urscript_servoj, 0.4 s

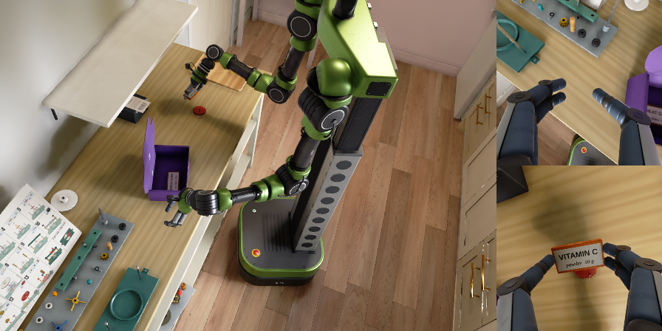R joints 31 1 101 46 -83 88, 521 -377 965, 31 -8 -95, -53 -84 -10, 71, tips 0 -45 145, 12 42 146, -12 44 146. L joints 24 0 104 48 -83 66, 568 329 1002, 58 10 -81, 18 -98 0, 39, tips 0 29 145, 12 -28 146, -12 -28 146. Torso joints 771. Base. Camera 420 1127 2434, -9 -59 -80, -100 3 9
servoj([0.5365, 0.0146, 1.7570, 0.7945, -1.4519, 1.5378]) # right
rq_move(112) # right
set_thumb([0.000, -0.045, 0.145]) # right
set_index([0.012, 0.042, 0.146]) # right
set_middle([-0.012, 0.044, 0.146]) # right
servoj([0.4209, -0.0035, 1.8177, 0.8313, -1.4450, 1.1452]) # left
rq_move(175) # left
set_thumb([0.000, 0.029, 0.145]) # left
set_index([0.012, -0.028, 0.146]) # left
set_middle([-0.012, -0.028, 0.146]) # left
set_torso([0.771])
set_base([0.000, 0.000, 0.0000])

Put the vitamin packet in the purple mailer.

servoj([0.2480, -0.0397, 1.8494, 0.7392, -1.3563, 1.6308]) # right
rq_move(142) # right
set_thumb([0.000, -0.033, 0.145]) # right
set_index([0.012, 0.033, 0.146]) # right
set_middle([-0.012, 0.033, 0.146]) # right
rq_move(176) # left
set_thumb([0.000, 0.028, 0.146]) # left
set_middle([-0.012, -0.027, 0.146]) # left
set_base([0.000, 0.000, 0.0001])
